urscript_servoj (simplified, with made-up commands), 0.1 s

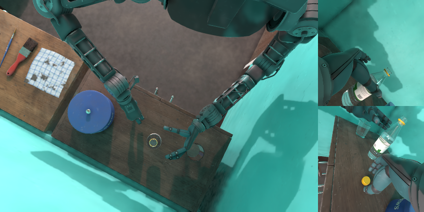R joints 32 73 -66 125 -137 38 -156, 404 -221 44, -1 0 -100, 79 62 0, 52, tips 15 14 124, 24 80 125, 6 80 125, -10 40 66. L joints 0 14 -35 103 23 -2 76, 507 -55 162, 28 -96 1, -96 -28 -7, 96, tips 15 12 123, 21 -106 124, 4 -106 125, -13 -107 122. Torso joints 361. Base. Camera 455 -102 1025, -10 -2 -99, -22 98 0
right: servoj([0.5536, 1.2719, -1.1543, 2.1839, -2.3853, 0.6638, -2.7210])
right: rq_move(118)
right: set_thumb([0.015, 0.014, 0.124])
right: set_index([0.024, 0.080, 0.125])
right: set_middle([0.006, 0.080, 0.125])
right: set_ring([-0.010, 0.040, 0.066])
left: servoj([0.0030, 0.2363, -0.6040, 1.8002, 0.3937, -0.0432, 1.3272])
left: rq_move(0)
left: set_thumb([0.015, 0.012, 0.123])
left: set_index([0.021, -0.106, 0.124])
left: set_middle([0.004, -0.106, 0.125])
left: set_ring([-0.013, -0.107, 0.122])
set_torso([0.361])
set_base([0.000, 0.000, 0.0000])

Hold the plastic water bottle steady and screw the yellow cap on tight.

right: servoj([0.5440, 1.2633, -1.1577, 2.1723, -2.4034, 0.6557, -2.7147])
left: servoj([0.0020, 0.2330, -0.6048, 1.7901, 0.3918, -0.0353, 1.3244])
set_base([0.000, 0.000, -0.0003])
